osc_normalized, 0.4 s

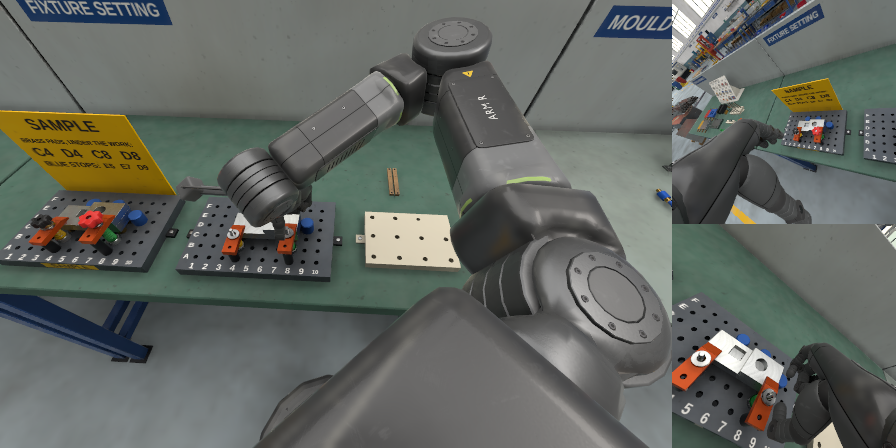R 379 -177 128, 0 0 -100, 75 -66 0, 22, tips 16 21 106, 17 73 107, 6 44 72, -10 41 62, -22 40 57. L 428 165 430, 0 0 -100, -100 0 0, 96, tips 15 12 123, 21 -106 124, 4 -106 125, -13 -107 122, -28 -104 102. Base. Head -38 51. Camera 57 -47 545, 48 -39 -79, -62 -79 1

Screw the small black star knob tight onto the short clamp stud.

[0.002, 0.000, 0.001, 0.000, 0.000, 0.000, 0.43, 0.007, -0.032, 0.056, -0.013, 0.043, 0.069, 0.000, -0.001, 0.006, 0.000, 0.003, 0.006, -0.002, -0.001, 0.007, 0.000, 0.000, 0.000, 0.000, 0.000, 0.000, -1.00, 0.000, 0.000, 0.000, 0.000, 0.000, 0.000, 0.000, 0.000, 0.000, 0.000, 0.000, 0.000, 0.000, 0.000, 0.000, 0.000, 0.000, 0.000, 0.000, 0.000]
